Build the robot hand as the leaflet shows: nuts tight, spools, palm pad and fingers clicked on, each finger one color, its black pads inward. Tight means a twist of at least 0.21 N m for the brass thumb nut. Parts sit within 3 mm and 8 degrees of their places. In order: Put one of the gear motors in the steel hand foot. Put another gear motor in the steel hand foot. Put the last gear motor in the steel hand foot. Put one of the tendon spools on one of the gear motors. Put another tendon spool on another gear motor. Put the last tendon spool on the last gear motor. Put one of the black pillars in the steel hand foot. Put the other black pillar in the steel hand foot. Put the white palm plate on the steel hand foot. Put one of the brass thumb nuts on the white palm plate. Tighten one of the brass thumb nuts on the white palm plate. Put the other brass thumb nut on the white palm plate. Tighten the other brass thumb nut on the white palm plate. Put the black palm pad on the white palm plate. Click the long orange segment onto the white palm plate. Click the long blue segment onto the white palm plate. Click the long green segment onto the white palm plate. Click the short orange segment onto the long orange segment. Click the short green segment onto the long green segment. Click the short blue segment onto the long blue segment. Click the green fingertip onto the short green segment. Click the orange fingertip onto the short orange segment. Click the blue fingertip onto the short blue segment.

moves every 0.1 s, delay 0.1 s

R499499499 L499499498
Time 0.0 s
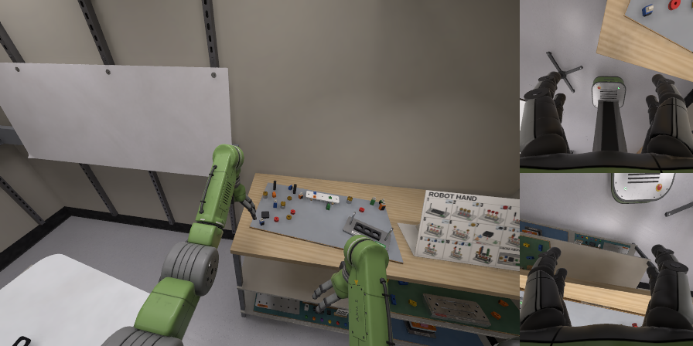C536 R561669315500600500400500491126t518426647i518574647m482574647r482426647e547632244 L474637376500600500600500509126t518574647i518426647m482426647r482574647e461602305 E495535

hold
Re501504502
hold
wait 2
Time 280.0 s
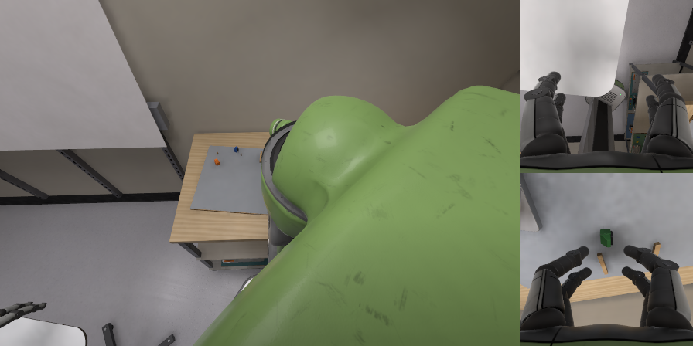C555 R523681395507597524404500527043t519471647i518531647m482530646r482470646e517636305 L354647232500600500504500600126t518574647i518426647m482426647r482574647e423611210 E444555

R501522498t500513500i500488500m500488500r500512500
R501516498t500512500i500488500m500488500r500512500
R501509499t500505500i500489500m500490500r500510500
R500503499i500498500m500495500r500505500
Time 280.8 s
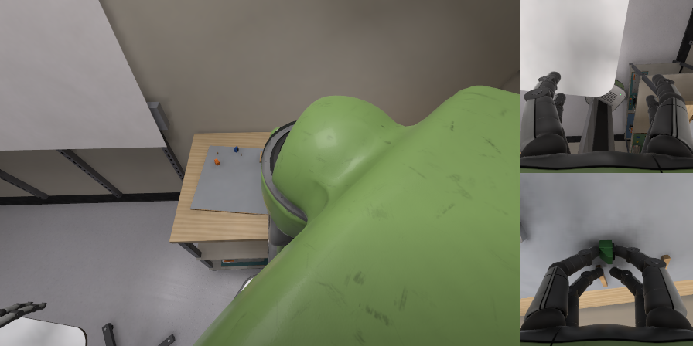C555 R523689395507597525403500526016t519485647i518518647m482507643r482493643e517638303 L354647232500600500504500600126t518574647i518426647m482426647r482574647e423611210 E444555

R500497499t500518492m500485493r500515493
R500481499m500487493r500513493
R502462498
R509452494
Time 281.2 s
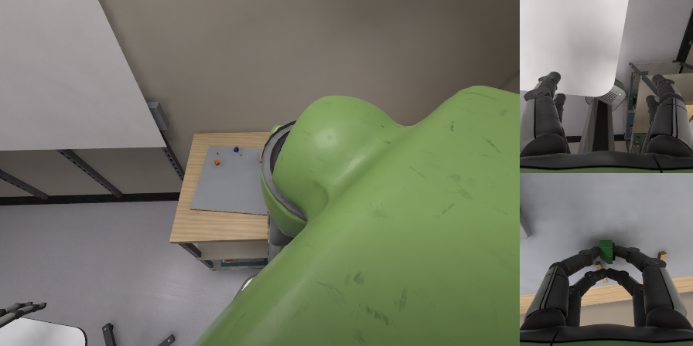C555 R523681395506597525403500526016t519486646i518518647m482505643r482494643e517636303 L354647232500600500504500600126t518574647i518426647m482426647r482574647e423611209 E444555

R517450487500501500500
R532450476499503500500
R545450467499505500500
R553448462499505500500
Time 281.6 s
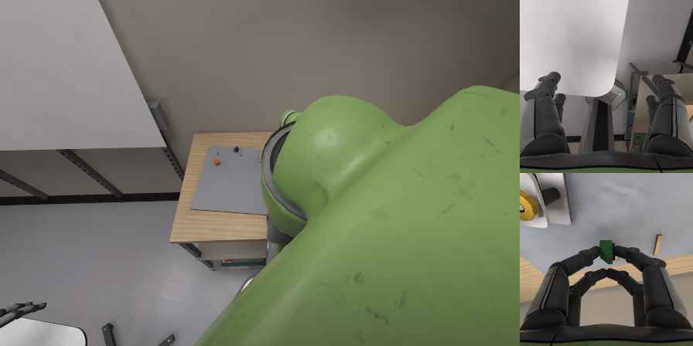C555 R535660386507596525404500529015t519486646i518518647m482505643r482495643e520632301 L354647232500600500504500600126t518574647i518426647m482426647r482574647e423611209 E444555

R555447461499505500500
R556457460499506499500
R555472460499506499500
R554489461499505500500
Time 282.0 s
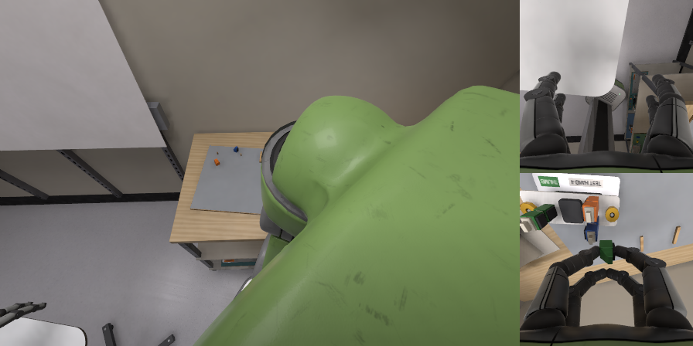C555 R556644372509596525407500536015t519486646i518518647m482505643r482495643e523626298 L353647232500600500504500600126t518574647i518426647m482426647r482574647e422611210 E444555

R550500464499505500500
R538502472499504499500
R525499481
R513498490499501499500
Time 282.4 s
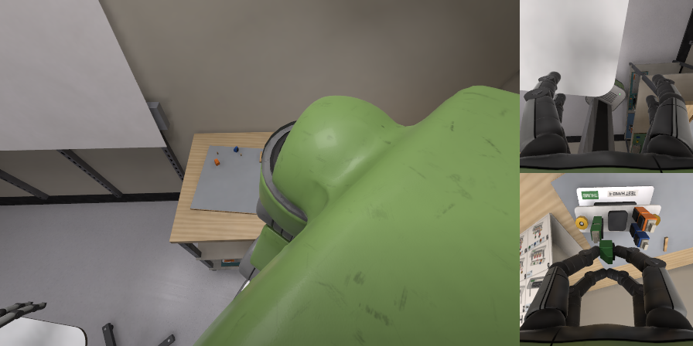C555 R574643358510596524409500541015t519486646i518518647m482505643r482495643e527624293 L353647232500600500504500600126t518574647i518426647m482426647r482574647e422611210 E444555

hold
hold
hold
hold
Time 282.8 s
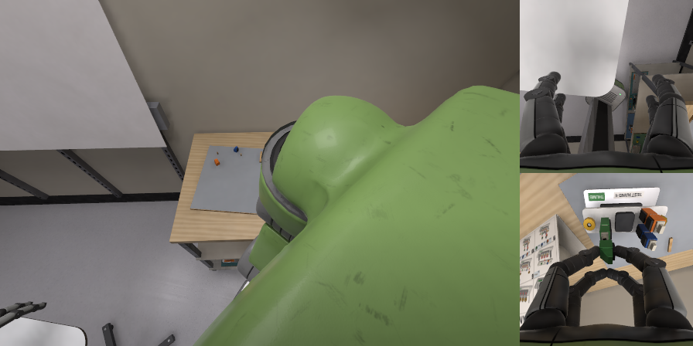C555 R576643357511597523409500541015t519486646i518518647m482505643r482495643e527624293 L353647232500600500504500600126t518574647i518426647m482426647r482574647e422611210 E444555

hold
hold
R501500498
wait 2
R501499499
R501500499
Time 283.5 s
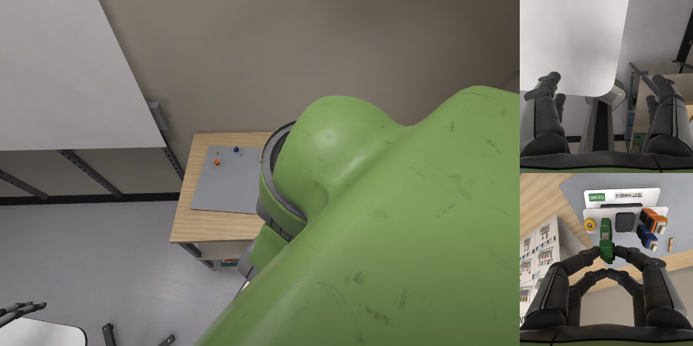C555 R576643357511597523409500541015t519486646i518518647m482505643r482495643e527624293 L353647232500600500504500600126t518574647i518426647m482426647r482574647e422611210 E444555

R502504499500501500500
R502508499
R502510499500501500500e498504498
R501509499e497502496
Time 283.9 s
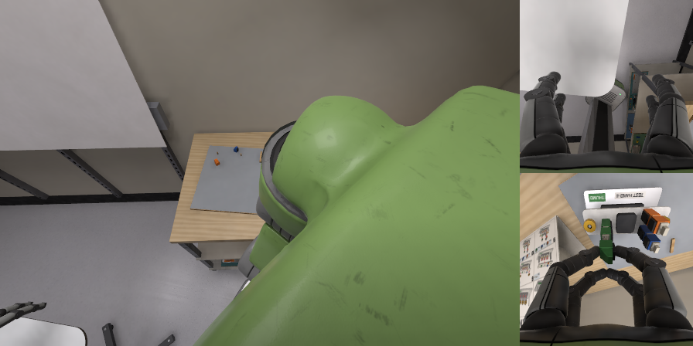C555 R576646357511597523410501543015t519486646i518518647m482505643r482495643e527625293 L353648232500600500504500600126t518574647i518426647m482426647r482574647e422611210 E444555

R501507499e497502497
R501507499
R501509499
R501510499
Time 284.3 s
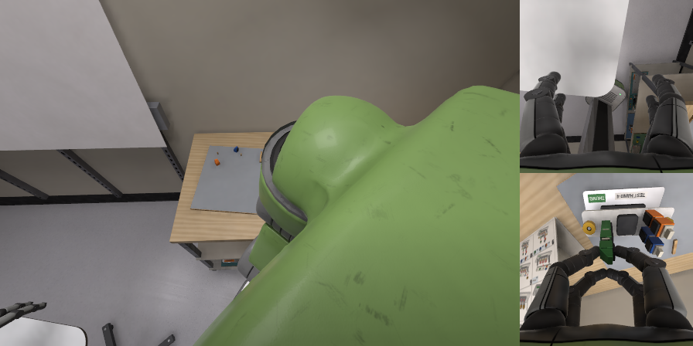C555 R576648358512597523410501543015t519486646i518518646m482505643r482495643e527626293 L353648232500600500504500600126t518574647i518426647m482426647r482574647e423611210 E444555

R501509499
hold
R501501499
R501496499
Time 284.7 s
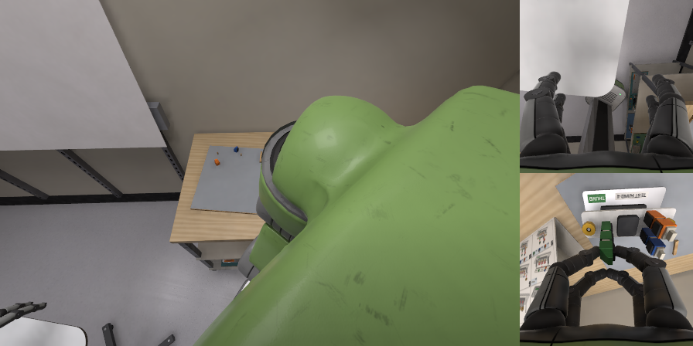C555 R576649357512597523410501543015t518486646i518518646m482505643r482495643e526627292 L353648232500600500504500600126t518574647i518426647m482426647r482574647e423611210 E444555

R501496499
R501496499501500500500
hold
hold
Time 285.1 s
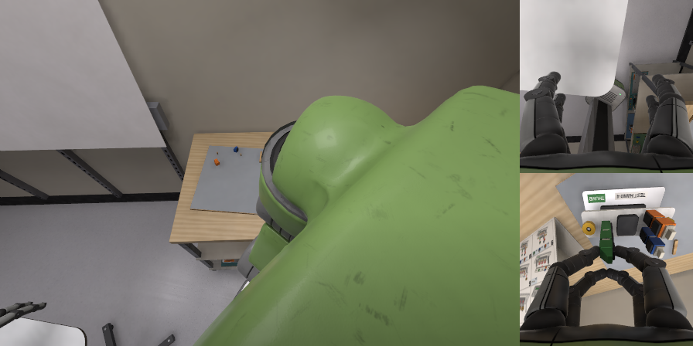C555 R576648357511597523410500543016t519486646i518518647m482505643r482495643e526626291 L353647232500600500504500600126t518574647i518426647m482426647r482574647e422611209 E444555

R500498499t500513494i500480491m500490495r500510495
R501499499t500505499i500493498m500497499r500503499
R501498499t500499500i500501500m500501500r500499500
R500495499t500499500i500501500m500501500r500499500
R500484499t500498500i500501500m500501500r500499500
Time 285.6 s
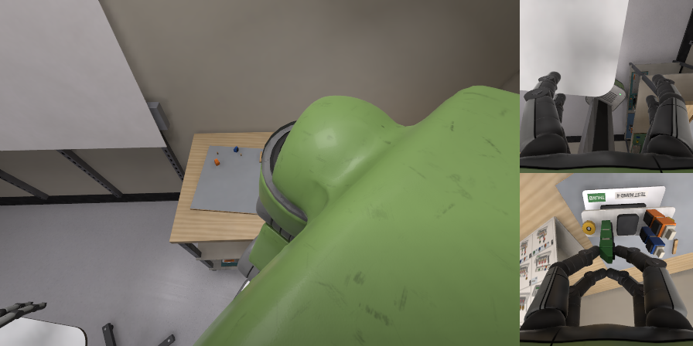C555 R576648357512596524410500543019t519484647i518520647m482507643r482493643e526626292 L353648232500600500504500600126t518574647i518426647m482426647r482574647e422611210 E444555

R499475499500499500500t500498500i500502500m500502500r500498500
R492478504500495500500t500495500i500505500m500508501r500493501
R482488509499489501500t500490499i500510499m500516502r500484502
R464499517499479501500t500486500i500514500m500521503r500479503
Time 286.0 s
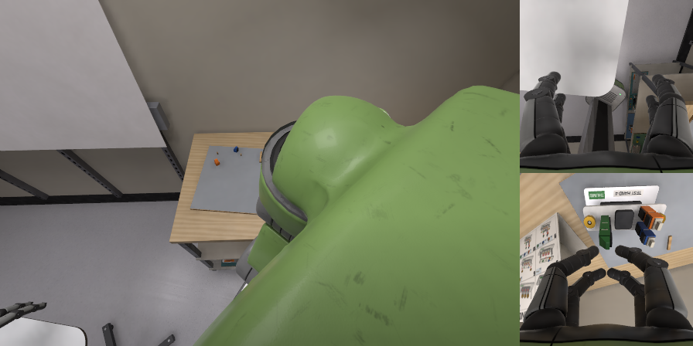C555 R575640358511596524408500540024t519481647i518522647m482510643r482490643e527622293 L353648232500600500504500600126t518574647i518426647m482426647r482574647e422611210 E444555

R448509523500470500500t500489500i500510500m500517502r500482502
R438516526501465500500i500505500m500511501
R433520526500463501500i500501500
R431521525500462501500
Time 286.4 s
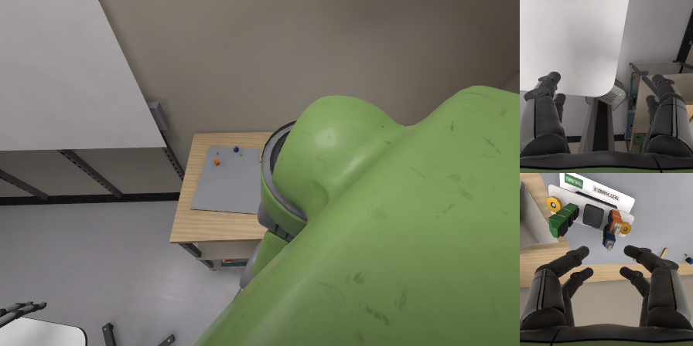C555 R550644369500597526400501495050t519467647i518534647m482531646r482469646e522623294 L353648232500600500504500600126t518574647i518426647m482426647r482574647e422611210 E444555

R431520524501462501500r500498501
R431519522501462501500
R431518521501462501500m500501500r500499500
R431519521501462502500
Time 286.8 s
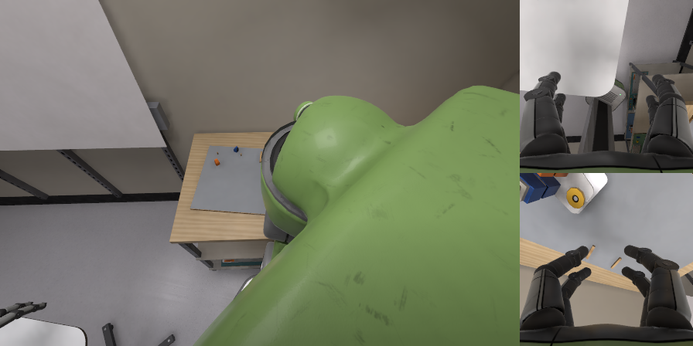C555 R520652379486597520418501442050t519467647i518534647m482532646r482466647e518625298 L353648232500600500504500600126t518574647i518426647m482426647r482574647e423611210 E444555

R431519520501462502500
R432518519500462501500
R433518518501462501500
R433518518501462502500
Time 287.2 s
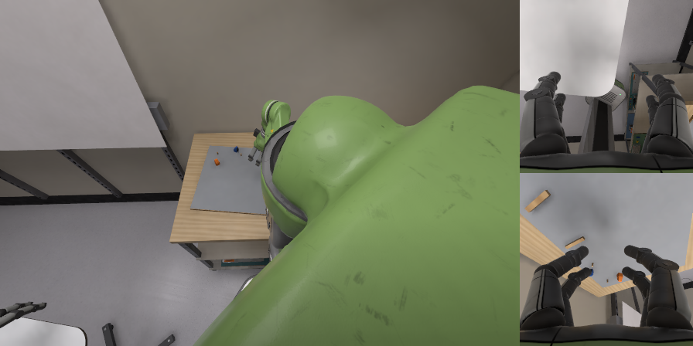C555 R494660386478597510455500411050t519467647i518534647m482533646r482467646e514625307 L353648232500600500504500600126t518574647i518426647m482426647r482574647e423611210 E444555

R434518517501463502500
R436517517501463501500
R438518516501463501500
R440518515501464501500
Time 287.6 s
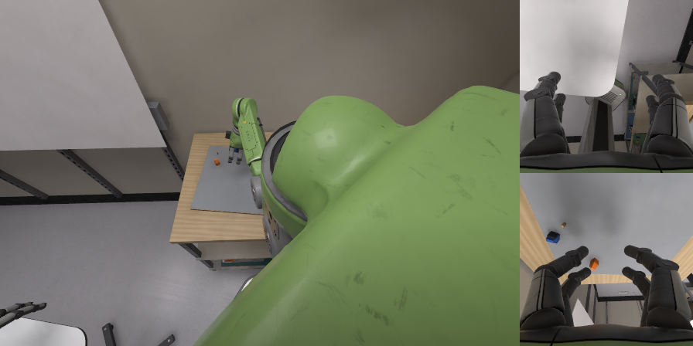C555 R462669394476597494517498401050t519467647i518534647m482533646r482467646e500617327 L354647232500600500504500600126t518574647i518426647m482426647r482574647e423611209 E444555

R446518514501467502500e465462538 Le499501501
R460517509502475502500
R476515504502484501500
R490510501502492501500
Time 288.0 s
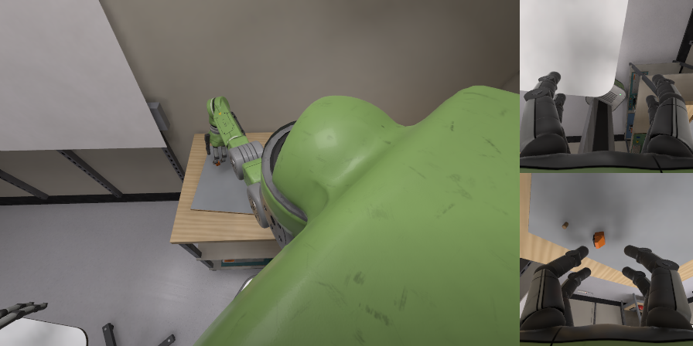C555 R443678398480597484557498418050t519467647i518534647m482533646r482467646e488605340 L354648231500600500504500600126t518574647i518426647m482426647r482574647e424613209 E444555

hold
R501499498
hold
R501501499t500503500i500497500m500498500r500503500
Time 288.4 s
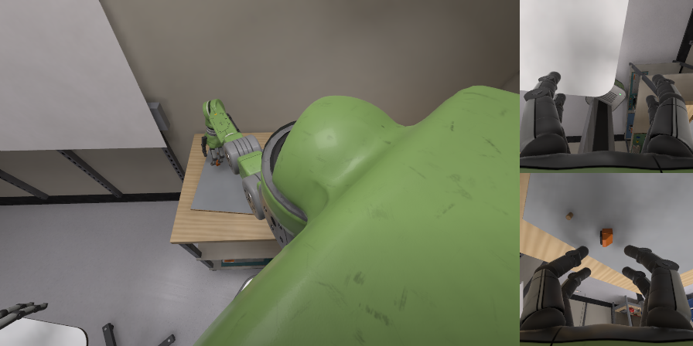C555 R441680399479597484560500420050t519467647i518534647m482533646r482467646e487605340 L354648231500600500504500600126t518574647i518426647m482426647r482574647e423612209 E444555

R501512500t500509500i500491500m500492500r500508500
R501522500t500513500i500488500m500489500r500512500
R501522499t500513500i500488500m500489500r500512500e498504504
R501515499t500512499i500487499m500489500r500512500e499505502
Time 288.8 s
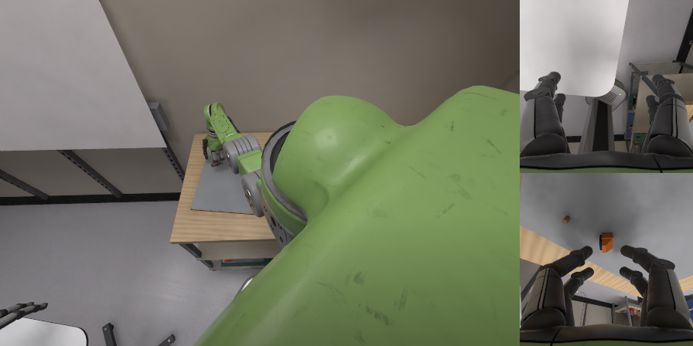C555 R441686399480597484560499420030t519478647i518524647m482525646r482475647e486606342 L354648232500600500504500600126t518574647i518426647m482426647r482574647e423612209 E444555

R502508498t500506500i500489500m500489500r500511500e499504501
R501502499t500501500i500499500m500496500r500505500
Rm500496500r500504500
R501501498t500506498i500492497m500496498r500505498
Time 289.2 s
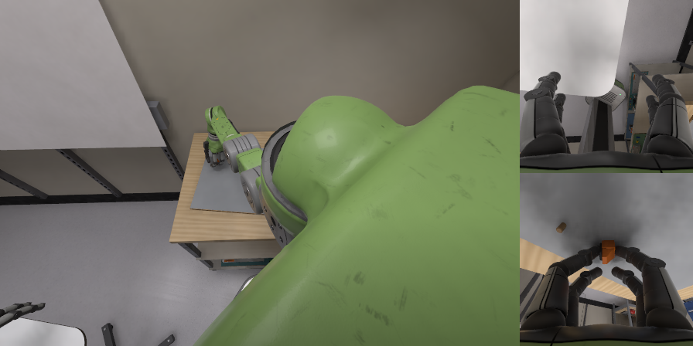C555 R441688399479597484560500420019t519484647i518519648m482515646r482486647e486605343 L354647232500600500504500600126t518574647i518426647m482426647r482574647e423611210 E444555

Rt500512495i500482493m500486494r500514494
Rt500518492i500474489m500480490r500521489
R501498498t500518492i500473488m500482491r500518491
R501491498m500486493
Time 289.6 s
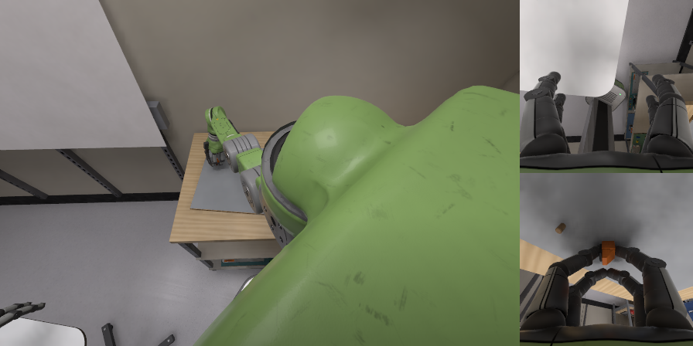C555 R441688399479597484560500420016t519486646i518517647m482506643r482495643e486605342 L354647232500600500504500600126t518574647i518426647m482426647r482574647e423611209 E444555

R502482499500502500500r500514493
R507478499500506500500
R516478497500512500500e513516485
R531479493500523500500
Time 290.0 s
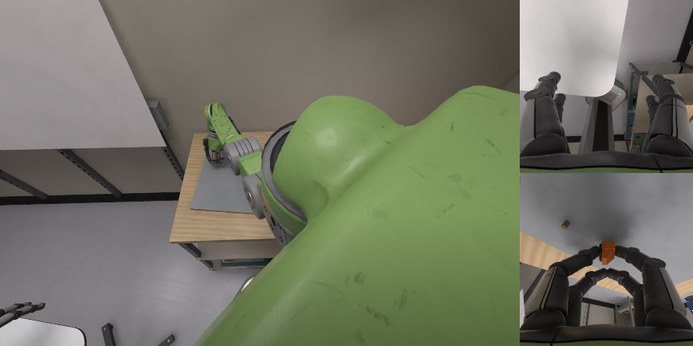C555 R442682399479597485557500418015t519486646i518517646m482506643r482495643e488607339 L354647231500600500504500600126t518574647i518426647m482426647r482574647e423611209 E444555

R545478489500534500500
R555478485499539500500
R559479484499541500500
R561480483499542500500
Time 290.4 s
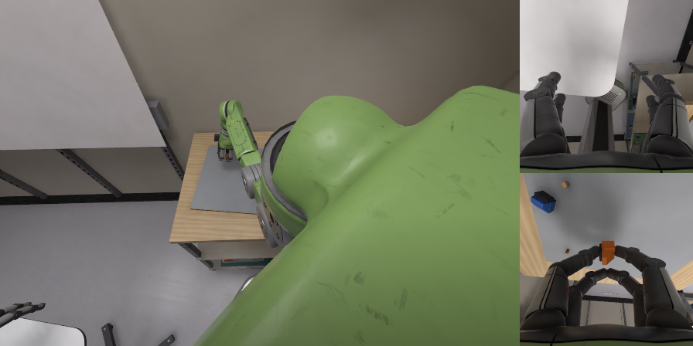C555 R459673396474597497516501401015t519486646i518517646m482506643r482495643e501619325 L354647231500600500504500600126t518574647i518426647m482426647r482574647e423611209 E444555

R561480483499542500500
R563479482499542500500
R564479481499542499500
R566480480498542499500
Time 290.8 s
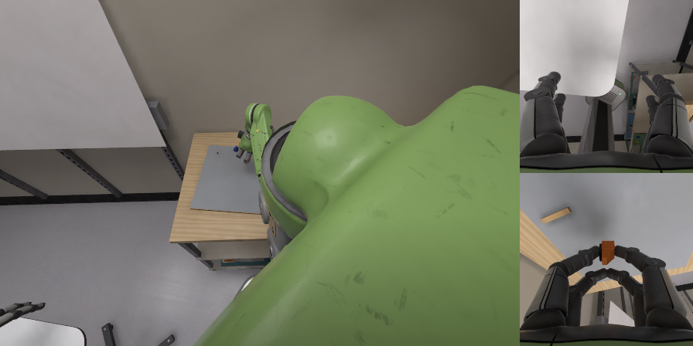C555 R488663389477596515449501414015t519486646i518517646m482506643r482495643e513627305 L354647232500600500504500600126t518574647i518426647m482426647r482574647e423611210 E444555

R567480479498542500500
R567480477499542500500
R568479475499542499500
R568479474499542499500
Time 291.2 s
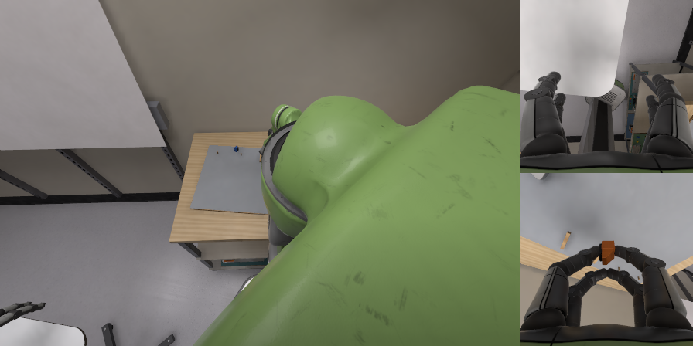C555 R516654380489596525409499460015t519486646i518517646m482506643r482495643e518627294 L354647232500600500504500600126t518574647i518426647m482426647r482574647e422611210 E444555

R567480473499542499500
R565480471498541499500
R559480471498538499500e504488494
R544484475499530499500e502488494
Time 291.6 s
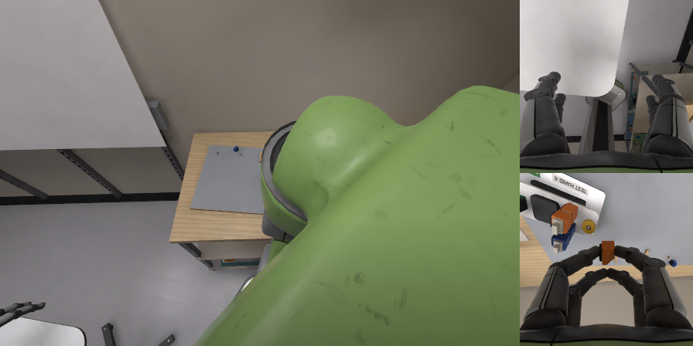C555 R544645368504596526402499518015t519486646i518517646m482506643r482495643e520624290 L353647232500600500504500600126t518574647i518426647m482426647r482574647e422611210 E444555

R528490482499519499500
R513496490499509499500
hold
R501500499500501500500
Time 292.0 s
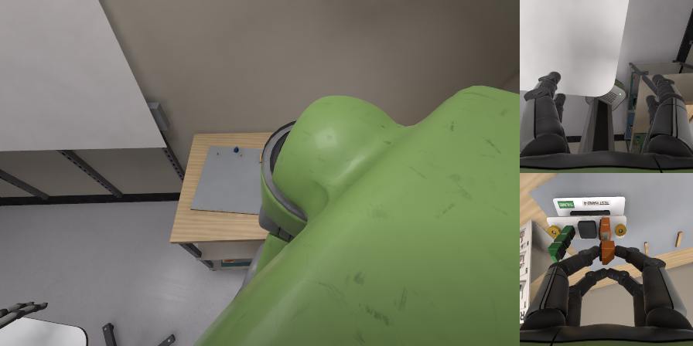C555 R554643362511597524409500541015t519486646i518517646m482506643r482495643e520624289 L353648232500600500504500600126t518574647i518426647m482426647r482574647e422612210 E444555

hold
hold
R502505499500498500500
R503510499500496500500
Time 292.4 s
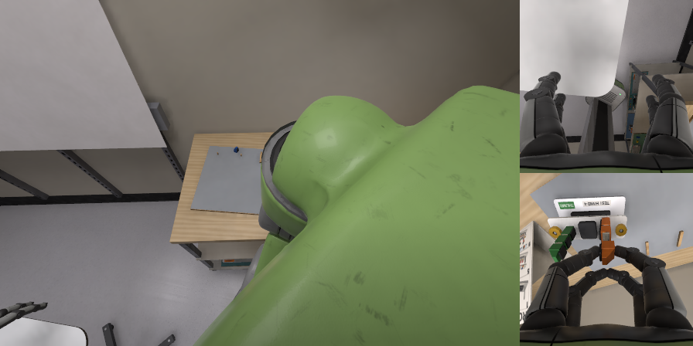C555 R555643362511597524409500542015t519486646i518517646m482506643r482495643e520625288 L353648232500600500504500600126t518574647i518426647m482426647r482574647e422612210 E444555

R503510499500496500500
R501509499
R500508499
R501507499
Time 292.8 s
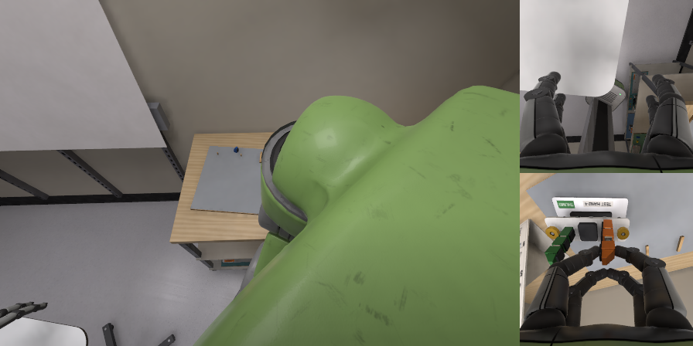C555 R555648362510597524407500538015t519486646i518517646m482506643r482495643e520627288 L353648232500600500504500600126t518574647i518426647m482426647r482574647e422612210 E444555

R501509499
R501510500
R501510500
R501507500
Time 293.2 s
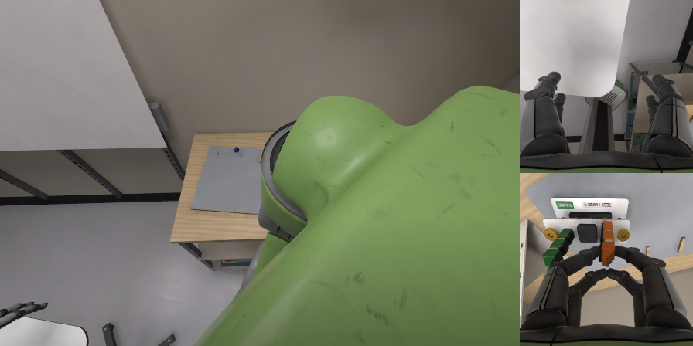C555 R555650363510597524407500538015t519486646i518517646m482506643r482495643e520628288 L354648232500600500504500600126t518574647i518426647m482426647r482574647e423612210 E444555

R501501500
R501496500
R501496500
hold
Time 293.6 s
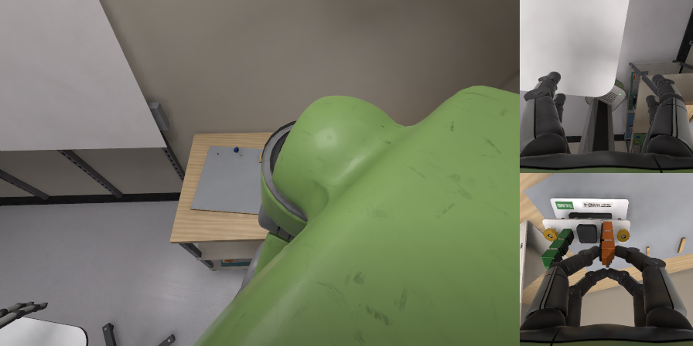C555 R555649362509597524407500538015t519485646i518517646m482506643r482495643e520627288 L353648232500600500504500600126t518574647i518426647m482426647r482574647e422612210 E444555

hold
R501498499t500514494i500480492m500489495r500511495
R501499499t500505498i500493498m500496498r500504498
R501498499t500499500i500501500m500501500r500499500
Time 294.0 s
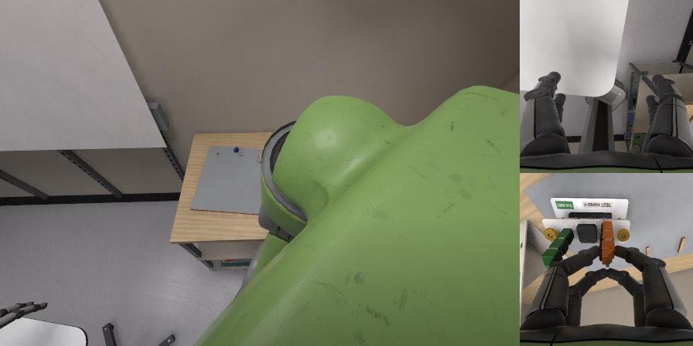C555 R555649362510597524407500538016t519485647i518518647m482507643r482495643e520627288 L353648232500600500504500600126t518574647i518426647m482426647r482574647e422612210 E444555

R501494499t500499500m500501500r500499500
R501483499t500498500i500501500m500502500r500498500
R500475501t500498500i500501500m500502500r500498500
R495482510t500495500i500505500m500507501r500492501
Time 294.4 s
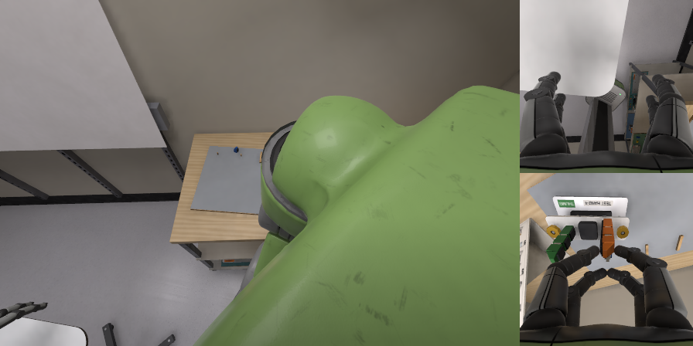C555 R555643363510597524407500538021t519483647i518520647m482509643r482493643e521624289 L353648232500600500504500600126t518574647i518426647m482426647r482574647e422612210 E444555

R488495522501501499500t500490499i500510499m500515502r500483502
R474508536502501499500t499485500i500515500m500521503r500478503
R460516546503500499500i500510500m500517502r500482502
R450521550504500499500t500494500i500505500m500511501r500489501
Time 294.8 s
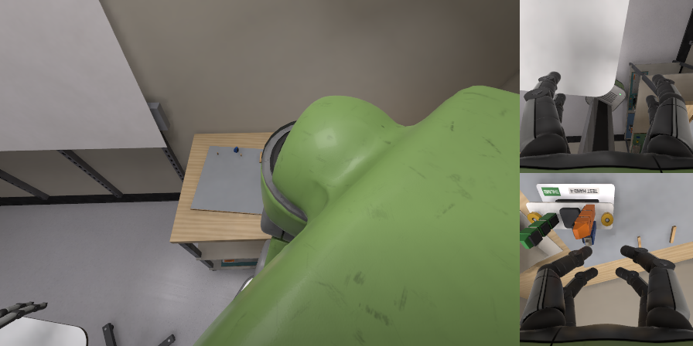C555 R547644374511596525408501539045t519470647i518531647m482525646r482475646e521624295 L353648232500600500504500600126t518574647i518426647m482426647r482574647e422612210 E444555

R446522548505500499500
R443521545505500499500
R442521543505501499500
R441521540505501499500r500499500
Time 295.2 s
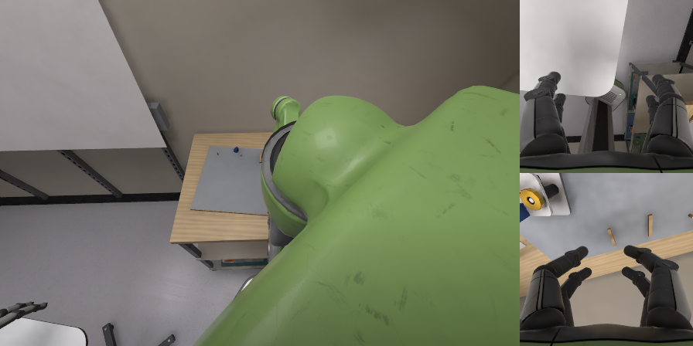C555 R520654397514594530408501540050t519467646i518533647m482533646r482468646e515630309 L354648232500600500504500600126t518574647i518426647m482426647r482574647e423612209 E444555

R442521538505500499500
R442521536506499499500
R443521535506500499500
R444521532505500500500
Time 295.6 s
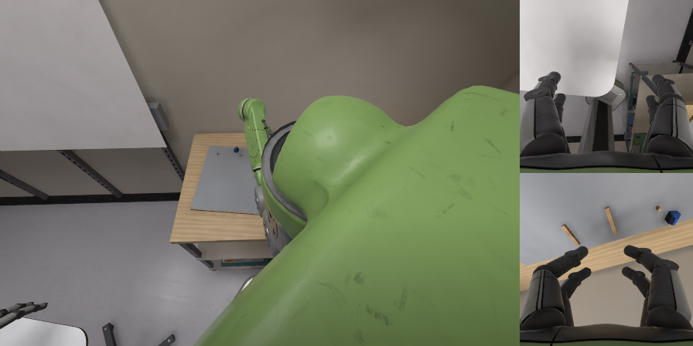C555 R496664413518592536409502540051t519467646i518533647m482533646r482467646e505629320 L354648232500600500504500600126t518574647i518426647m482426647r482574647e423612209 E444555

R445521530505500500500
R449521526505500499500
R455521520505500499500
R467521510
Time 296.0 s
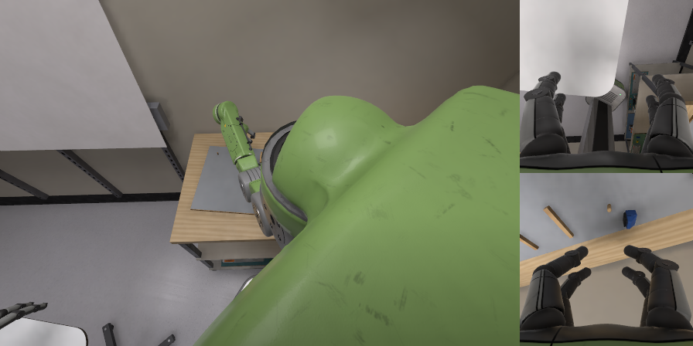C555 R474673425520589540409502541051t519467646i518533647m482533646r482467646e494622329 L354648232500600500504500600126t518574647i518426647m482426647r482574647e423612209 E444555

R481520502503499501500
R493513498
hold
hold
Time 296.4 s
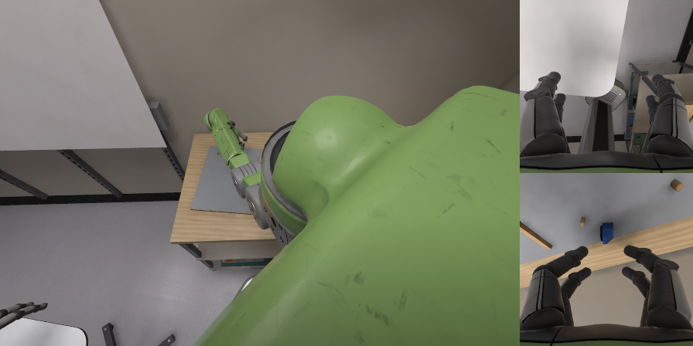C555 R469679426520588542409501541051t519467646i518533647m482533646r482467646e491622330 L354648231500600500504500600126t518574647i518426647m482426647r482574647e423612209 E444555

R501499499
hold
hold
R500499499
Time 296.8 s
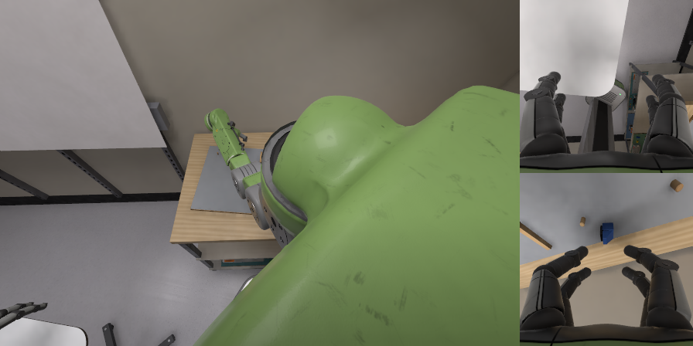C555 R469679426519588543409500541051t519467646i518533647m482533646r482467646e491622330 L354648232500600500504500600126t518574647i518426647m482426647r482574647e423612209 E444555

Re498493503
hold
R501498499
hold
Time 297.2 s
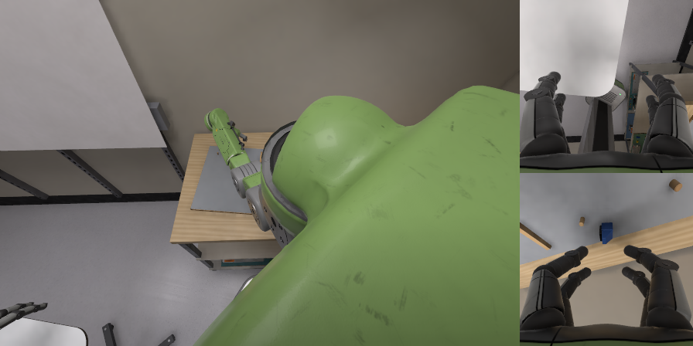C555 R468679426519588543409500541051t519467646i518533647m482533646r482467646e491621330 L354648232500600500504500600126t518574647i518426647m482426647r482574647e423612209 E444555

hold
R501512499t500505500i500494500m500495500r500505500
R501524498t500511500i500489500m500490500r500511500
R501524498t500512500i500488500m500489500r500512500
R500515499t500512500i500488500m500489500r500512500
